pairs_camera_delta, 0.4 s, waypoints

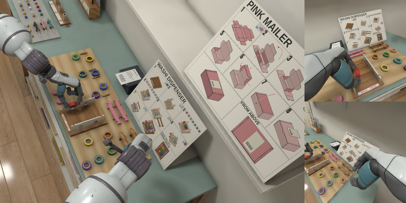R -83 187 1233, -39 39 84, 63 -55 55, 26, tips 21 35 153, 30 81 155, 6 81 155. L -367 4 1546, 1 84 55, -89 25 -37, 19, tips 22 -31 153, 23 -85 155, 9 -56 79. Base. Camera 1388, 16 -60 -79

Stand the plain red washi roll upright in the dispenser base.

R: position x=+0 y=-1 z=-1 rotation rx=+0.0 ry=+0.0 rz=-0.2 grip=+1 thumb thumb_x=+0 thumb_y=+0 thumb_z=+0 index index_x=+0 index_y=+0 index_z=+0 middle middle_x=+0 middle_y=+0 middle_z=+0 | L: position x=+19 y=+38 z=-6 rotation rx=-15.5 ry=+3.2 rz=-9.2 grip=-15 thumb thumb_x=+1 thumb_y=-14 thumb_z=-3 index index_x=+2 index_y=+14 index_z=-3 middle middle_x=+0 middle_y=+1 middle_z=+0 | base forward=+0 left=+0 turn_left=+0.0
